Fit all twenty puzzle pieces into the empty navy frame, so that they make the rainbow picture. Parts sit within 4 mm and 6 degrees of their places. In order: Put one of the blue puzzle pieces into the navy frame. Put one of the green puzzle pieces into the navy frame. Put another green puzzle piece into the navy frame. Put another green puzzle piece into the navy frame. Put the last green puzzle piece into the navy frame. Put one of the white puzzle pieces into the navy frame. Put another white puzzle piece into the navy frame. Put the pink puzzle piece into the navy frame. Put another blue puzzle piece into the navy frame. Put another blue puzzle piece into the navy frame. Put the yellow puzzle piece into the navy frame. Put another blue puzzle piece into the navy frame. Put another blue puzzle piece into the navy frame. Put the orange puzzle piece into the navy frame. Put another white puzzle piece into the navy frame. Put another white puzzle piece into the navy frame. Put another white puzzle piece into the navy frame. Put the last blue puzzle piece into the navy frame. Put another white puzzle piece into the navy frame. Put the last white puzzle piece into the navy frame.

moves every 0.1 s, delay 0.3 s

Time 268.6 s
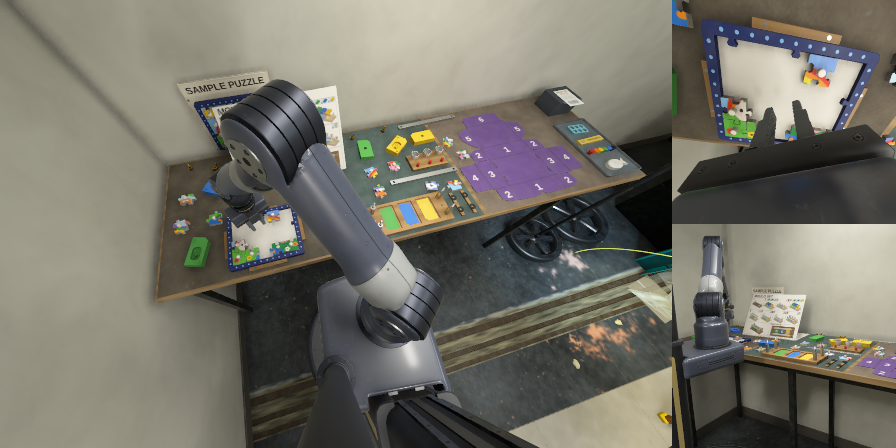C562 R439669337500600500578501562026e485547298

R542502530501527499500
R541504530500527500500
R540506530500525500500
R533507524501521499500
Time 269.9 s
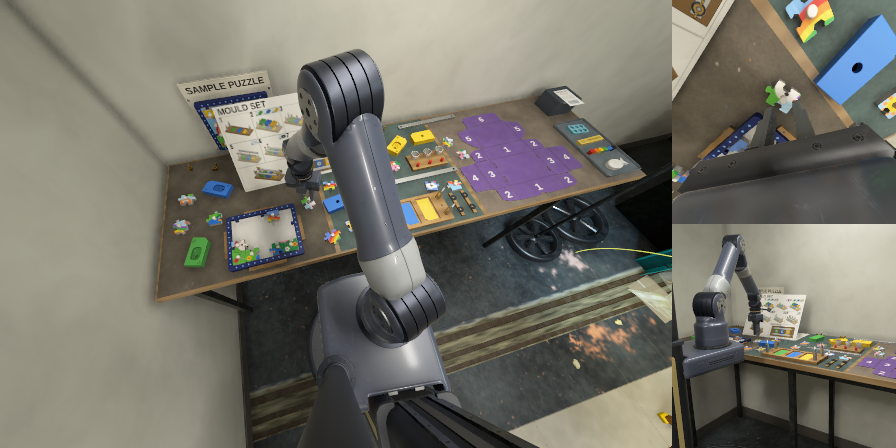C562 R475672366500600500599500483026e504547316

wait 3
R501503499
R501507500
R501514501
R501519501
R501517500
R501510499
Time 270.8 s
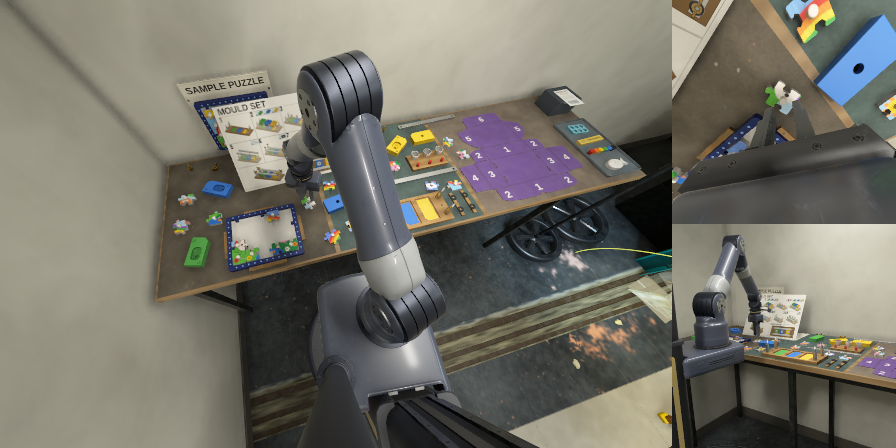C562 R475674366500600500599500483026e504548317

R501504499
hold
R501500499500501500480
hold
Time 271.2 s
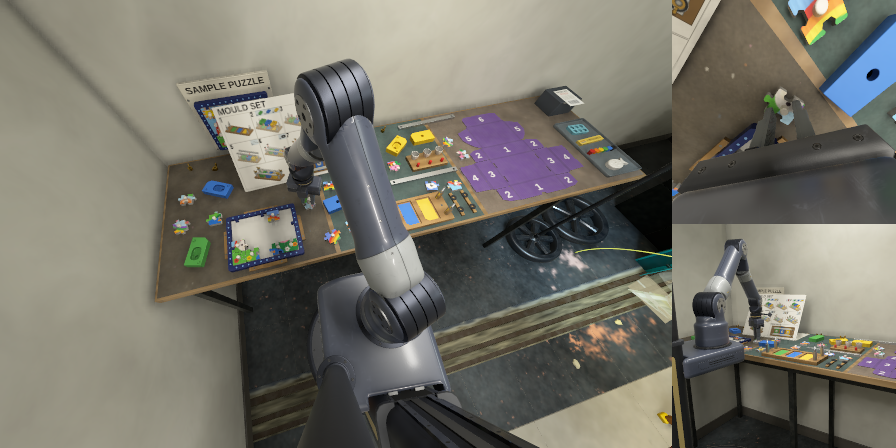C562 R475680367500600500599500483026e502552320

hold
hold
hold
hold
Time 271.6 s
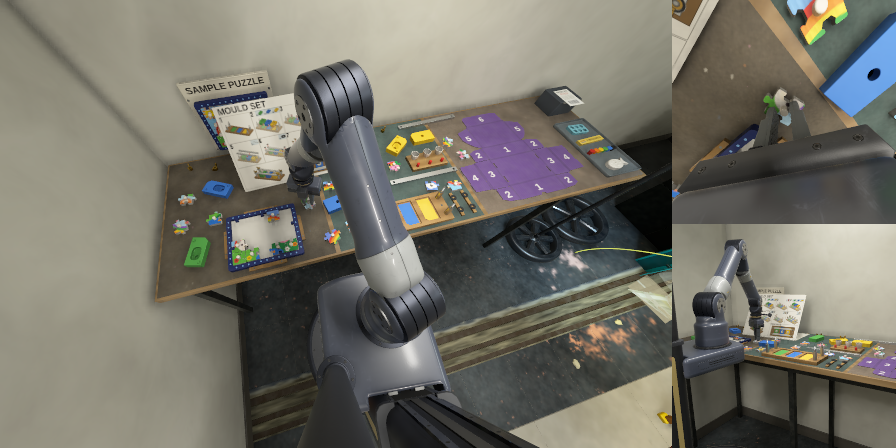C562 R475680367500600500598500482015e502552320

R501500499501500500496
hold
hold
hold
hold
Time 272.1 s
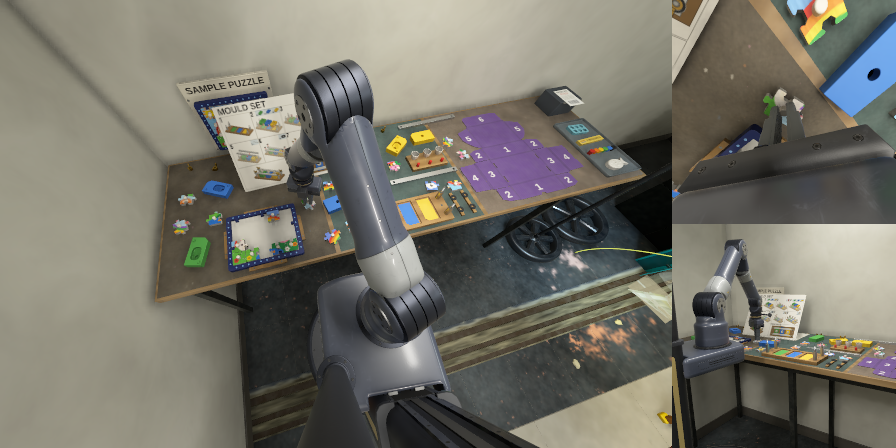C562 R475680367500600500598500482010e502552320

R501495499
R501487498500499500500
R500475497500498500500
R498466496500496500500
R495471493500489500500
R491483490499481500500
